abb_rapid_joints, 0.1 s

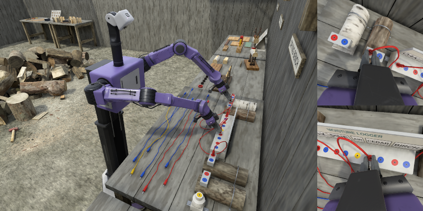R joints 94 -14 50 44 -74 -41 57, 689 113 99, 57 23 -79, 37 -93 0, 11. L joints 124 19 -13 77 35 -10 -35, 673 482 131, 59 16 -79, 27 -96 0, 11. Torso joints 787. Base. Camera 821 -894 883, -41 74 -53, 88 47 -2
T_ROB_R: MoveAbsJ [94.2,-14.2,49.6,43.8,-73.6,-40.5,56.7], vmax, fine, tool0;
T_ROB_R: g_MoveTo 10.7;
T_ROB_L: MoveAbsJ [124.0,19.1,-12.7,76.5,34.7,-10.4,-34.8], vmax, fine, tool0;
T_ROB_L: g_MoveTo 10.7;
Set_torso [786.8];
Set_base [0.0,0.0,0.0];

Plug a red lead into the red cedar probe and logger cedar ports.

T_ROB_R: MoveAbsJ [92.3,-15.5,50.0,40.2,-72.9,-40.8,54.8], vmax, fine, tool0;
T_ROB_R: g_MoveTo 0.4;
T_ROB_L: MoveAbsJ [122.4,18.9,-12.4,74.7,34.9,-10.7,-34.4], vmax, fine, tool0;
T_ROB_L: g_MoveTo 0.1;
